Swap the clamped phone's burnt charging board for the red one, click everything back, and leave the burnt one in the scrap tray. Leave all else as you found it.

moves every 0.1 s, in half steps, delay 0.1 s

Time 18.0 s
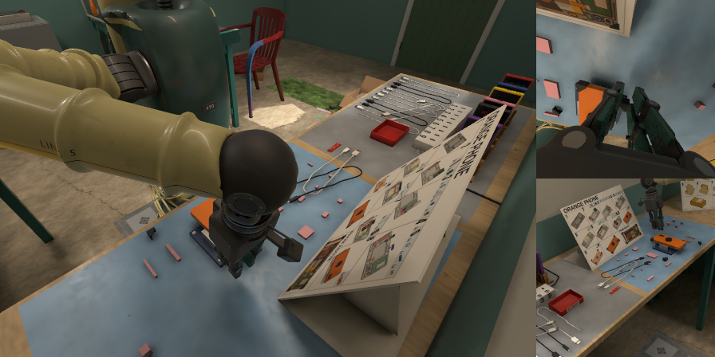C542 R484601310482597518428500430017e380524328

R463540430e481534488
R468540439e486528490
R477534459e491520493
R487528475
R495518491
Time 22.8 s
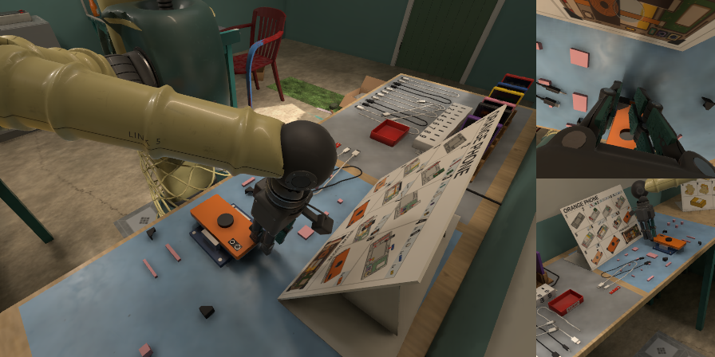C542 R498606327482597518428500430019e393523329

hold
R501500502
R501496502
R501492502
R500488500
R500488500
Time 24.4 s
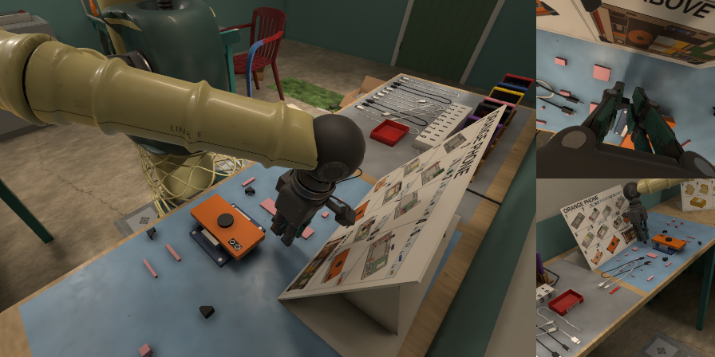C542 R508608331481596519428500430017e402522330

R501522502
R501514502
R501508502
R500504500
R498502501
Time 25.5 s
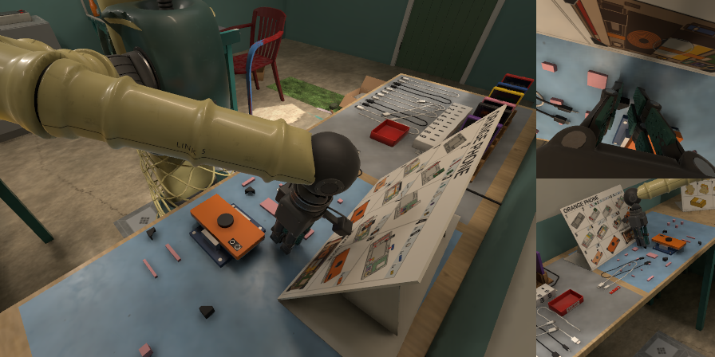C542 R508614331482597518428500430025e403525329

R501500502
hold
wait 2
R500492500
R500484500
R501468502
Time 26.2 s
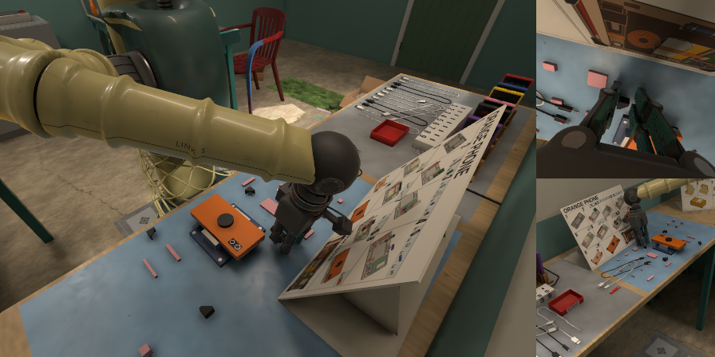C542 R508613331482597518428500430024e403525329

R497454503499500498500e486484507
R487434505497500497500e469476509
R473418507494500496540e455466511
R459416510494500494540e437464514
R443426513491500493540e418470514
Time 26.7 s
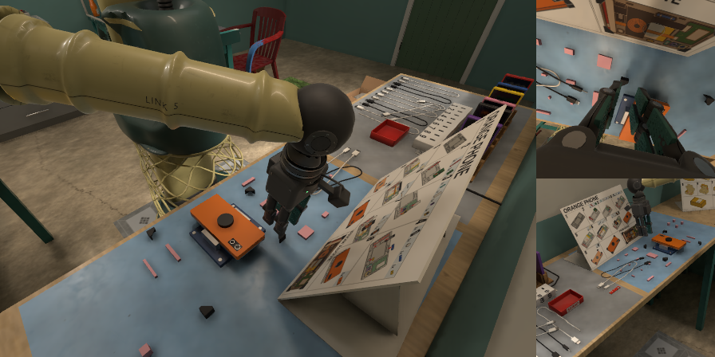C542 R503596332485598516428500430032e396519331

R428446517488500489540e398480512
R416470521487500488521e385492511
R414504520487500488500e387510505
R424536518487500488500e401526501
R445562513491500493500e432534494
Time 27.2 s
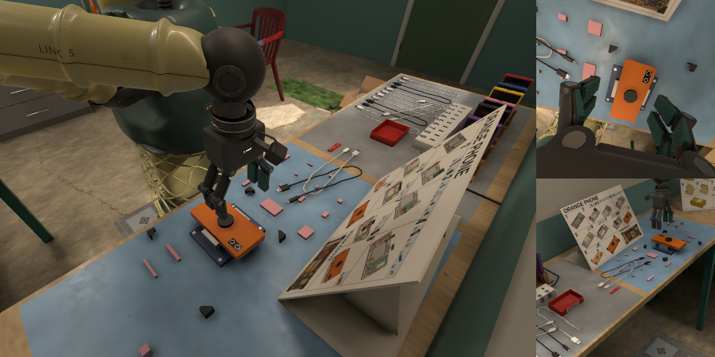C542 R482589337497600503428500430087e368515334

R467572507494500496500e463534492
R486562503
R495542504
R499520503
hold
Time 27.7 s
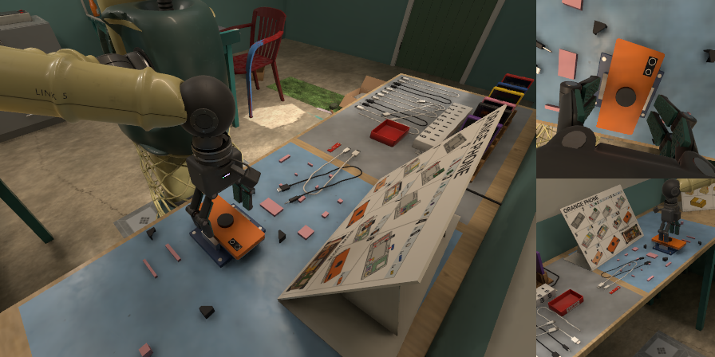C542 R476604339500600500428500430087e358522332

hold
hold
R503506501
R503514501
R500516500
R500514500
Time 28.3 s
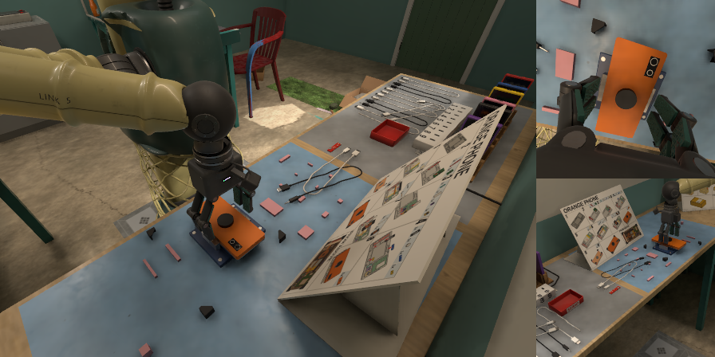C542 R476606338500600500428500430087e359523332

R501510502
R503508501
hold
hold
hold
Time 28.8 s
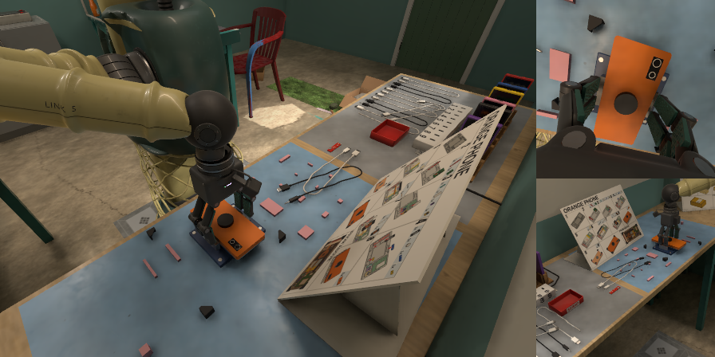C542 R476609338500600500428500430087e360523331

R501500502500500500478
hold
hold
R501500502
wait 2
R501498502
R501494502
R501492502
R501488502
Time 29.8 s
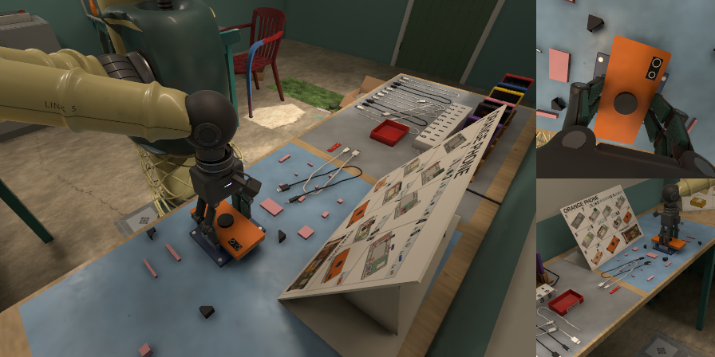C542 R476609338500600500428499430074e360523332

R501482502e493504498
R500484500e493504498
R491486493
R478486480
R460486465
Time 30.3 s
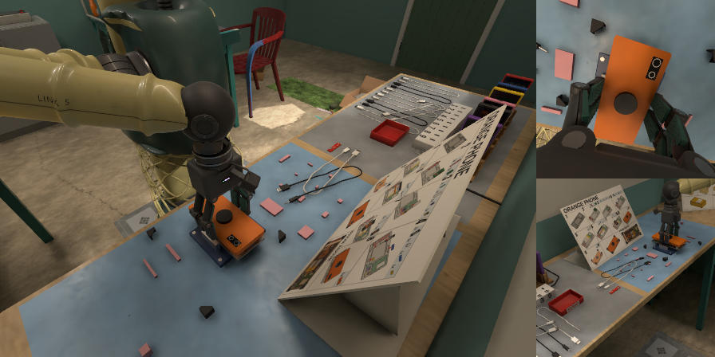C542 R475605338500600500428500430074e358523332

R444488448
R434492438e428540506
R431494435e428546506
R428500434e431544509
R428502434e438540511
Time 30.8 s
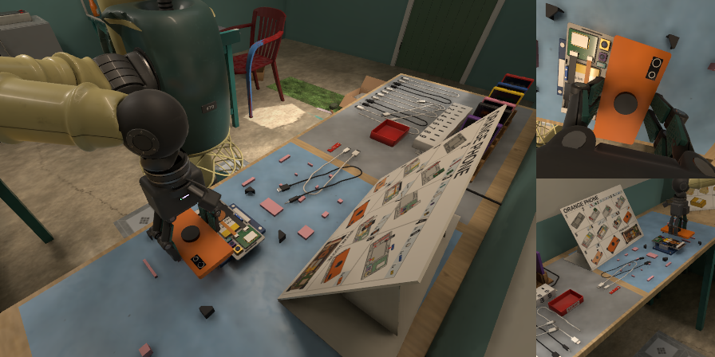C542 R460602323501600500428501430074e341532333

R428504434e440546510
R428510434
R431522437
R437532441
R452538453
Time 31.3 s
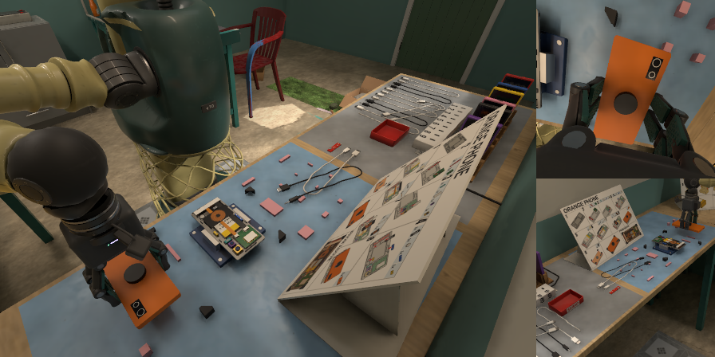C542 R440605305501600500428501430074e324545336

R471542472
R487536488
R497522497
R501510502
R501508502
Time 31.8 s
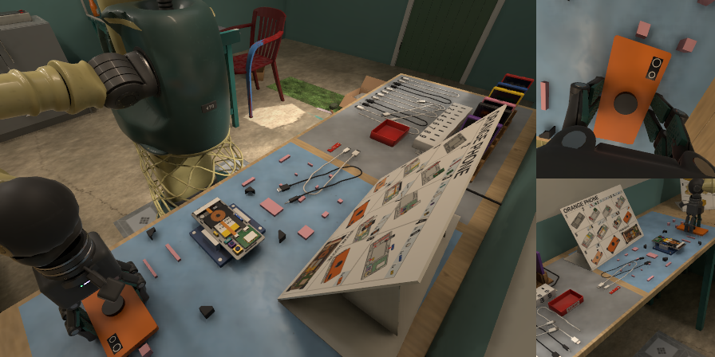C542 R433615298500600500428500430074e320551337

hold
hold
hold
hold
R501500502500500500512
hold
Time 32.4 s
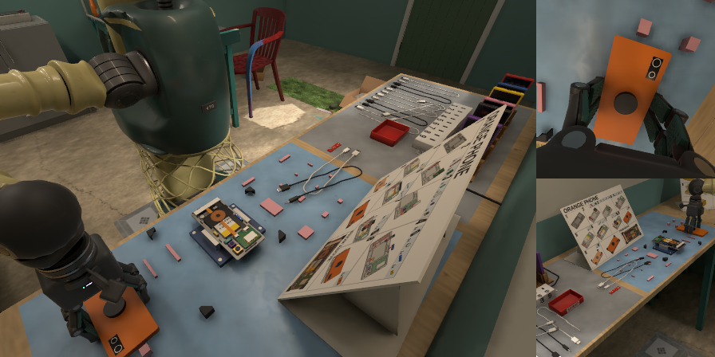C542 R432616298500600500428500430074e319551337

hold
hold
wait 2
R500492500
R501482502e498504501
R503468503
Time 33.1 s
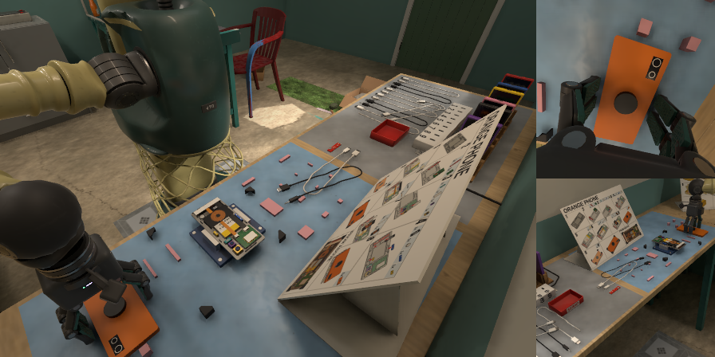C542 R432616298500600500428500430086e319551337

R507456508
R516440522
R527432541500500500487
R539440558
R548456570e530464494
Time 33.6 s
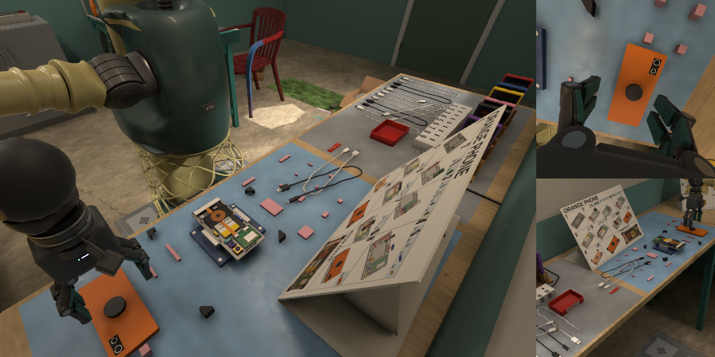C542 R436602303500600500428500430086e321546338

R554472576
R556486580
R556496582
R558502581
R557508579e552464490
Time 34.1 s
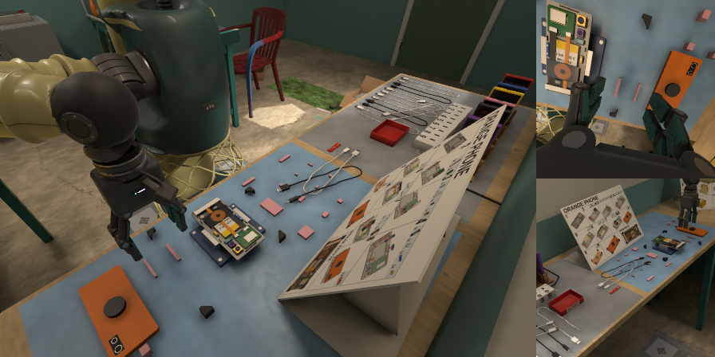C542 R450595324500600499428499430073e331534337

R556514580e554470490
R552524575e554470492
R547528566e552474492
R534528548
R518524528
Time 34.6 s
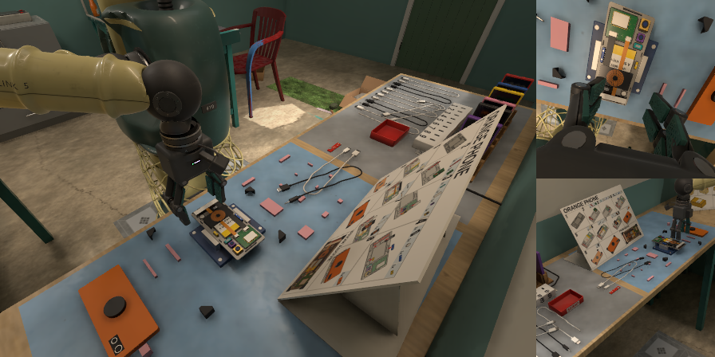C542 R464600344499600499428499430073e346525335

R507516513
hold
hold
hold
R503506501
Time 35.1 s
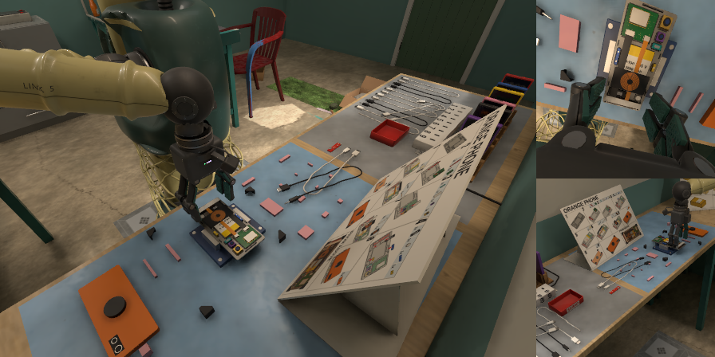C542 R467603348500600500428500430073e350524334

R503514501
R500518500
R500514500
R500510500
R501508502
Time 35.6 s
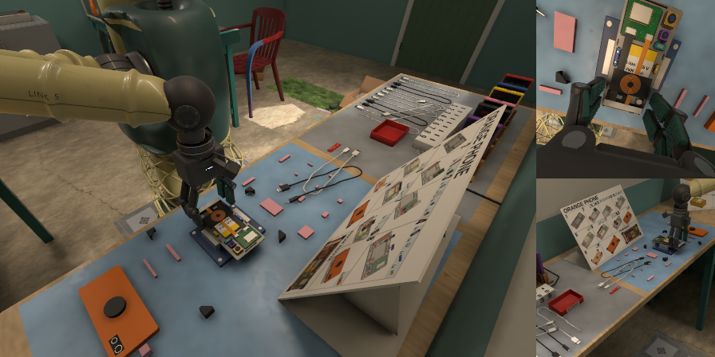C542 R467607348500600500428500430073e350524333

hold
R500502500
hold
hold
R501500502500500500482
hold
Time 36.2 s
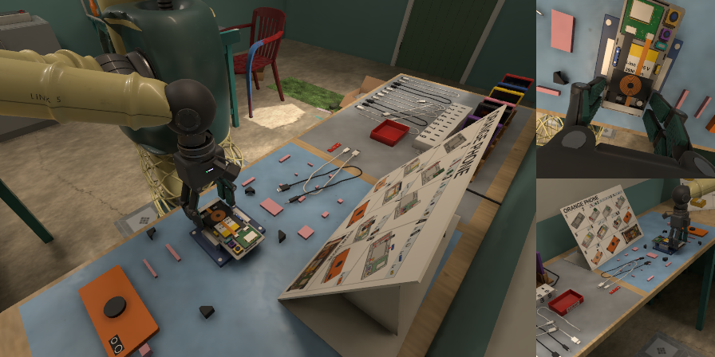C542 R467608348500600500428500430073e350525333

hold
hold
hold
R501496502
R501494502
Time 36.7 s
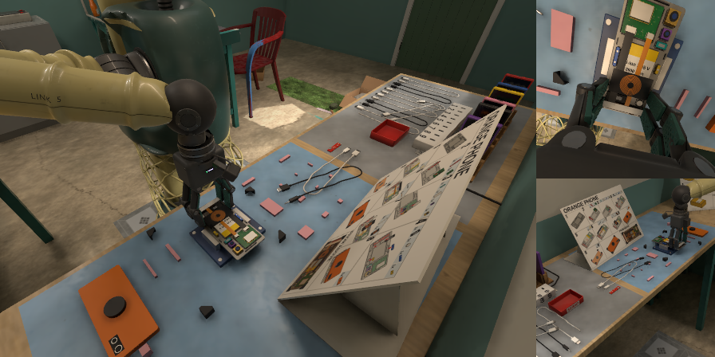C542 R467608348500600500428500430064e351525333

R503490501
R502490499
R500488500
R499482498e494504500
R497478486
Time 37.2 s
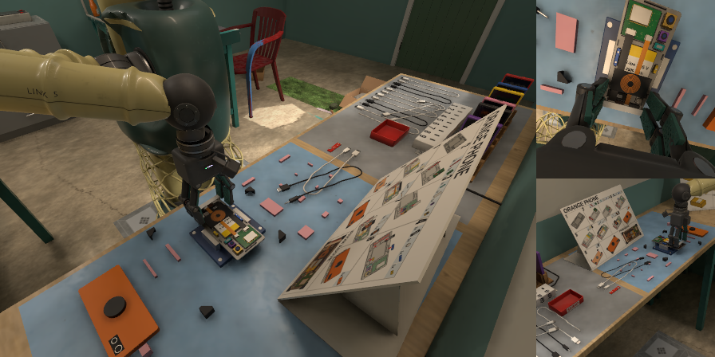C542 R467605348500600500428500430064e350524334

R493478467
R486488441
R481498422
R480510412e476530493
R479520410e480534492
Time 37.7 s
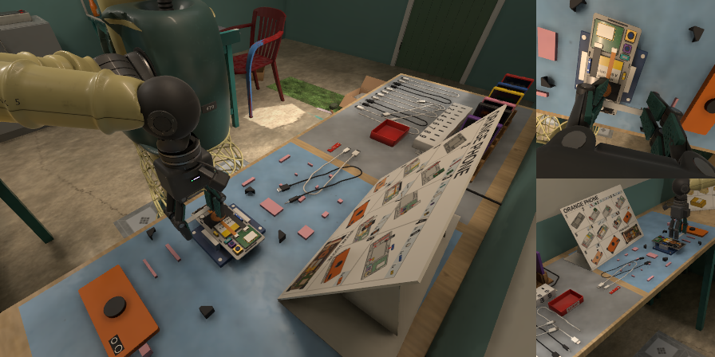C542 R463602333500600500428501430064e345527334

R480530414
R482538424
R488540447
R493538468
R498528488
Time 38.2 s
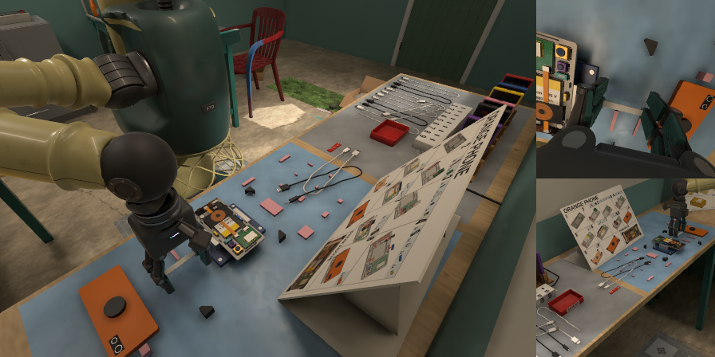C542 R459612313500600500428500430064e342535332

R499516498
R500508500
R501506502
R501504502
hold
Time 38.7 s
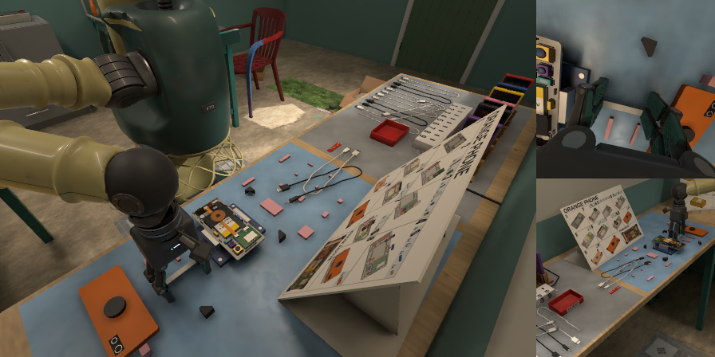C542 R459616312500600500428500430064e342536331

hold
R500500500500500500510
R500500500500500500509
hold
R501498502
hold
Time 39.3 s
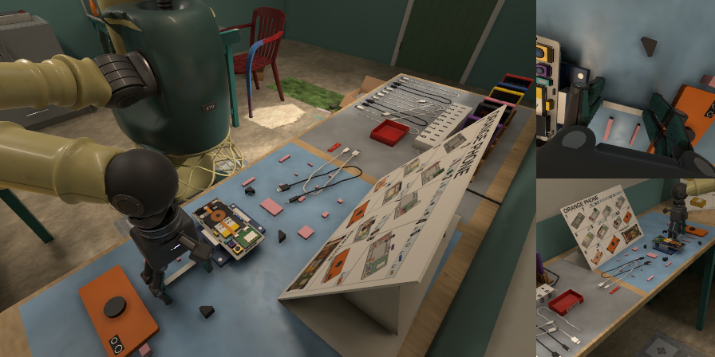C542 R458616312500600500428500430073e342536331

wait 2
R501492502e497506499
R501484504
R503472509
R508462523503500501494
R517456547503500503500
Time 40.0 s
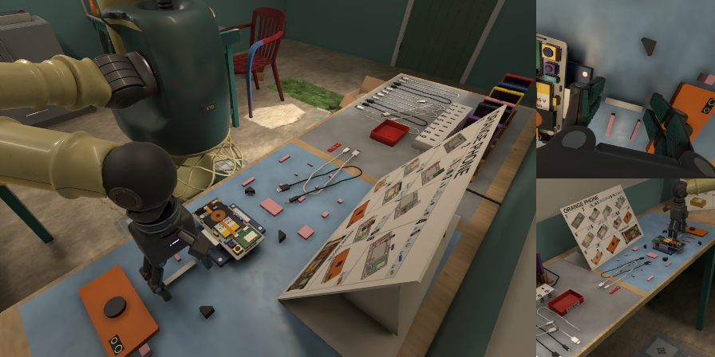C542 R459612313500600500428500430073e342536332

R523456571504500505500
R528462586505500507500e532466501
R529470589506500506500
R528484587508500506500
R527494582506500506500
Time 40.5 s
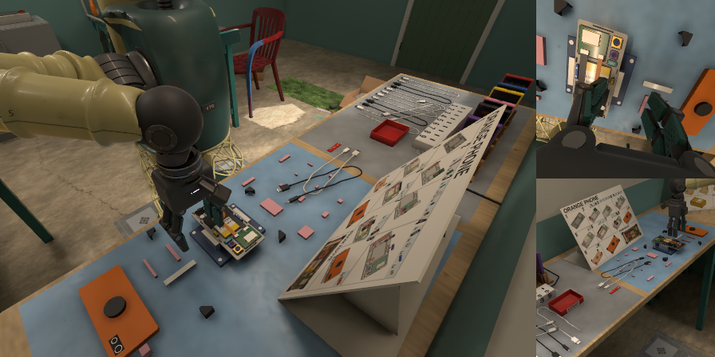C542 R465602332496600504428499430067e348527333

R519506559506500504500e531486498
R511514537e517502494
R503514516
hold
hold
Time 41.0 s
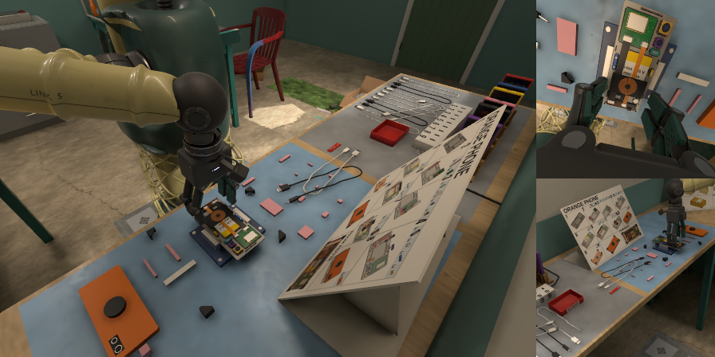C542 R469603345493599507428500430067e356523333

hold
hold
hold
R502506499
R502514499
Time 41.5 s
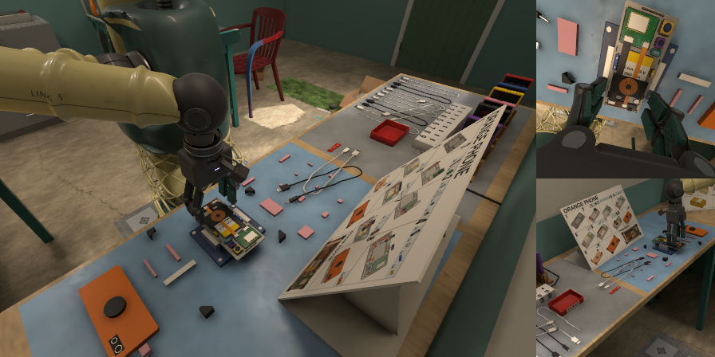C542 R469603346493599507428500430067e355523332

R500518500
R501514502
R501510502
R501508502
R500504500
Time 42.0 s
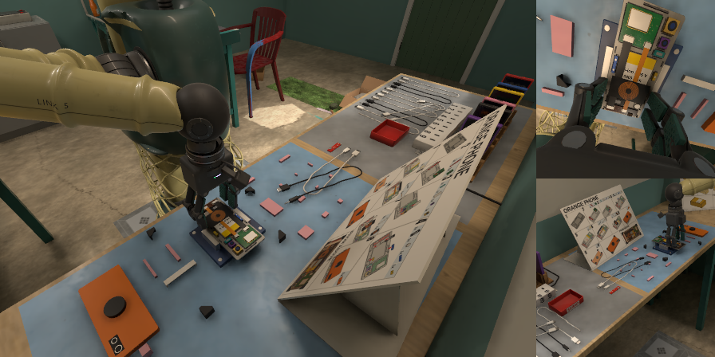C542 R469607345493599507428500430067e356523332

hold
hold
hold
R501500502500500500482
hold
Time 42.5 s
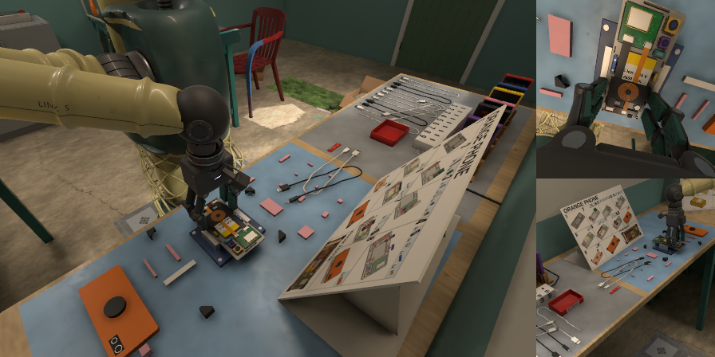C542 R469608345493599507428500430067e356524332

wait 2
R500498500
R500496500
R500492500
R501488502
R501490502
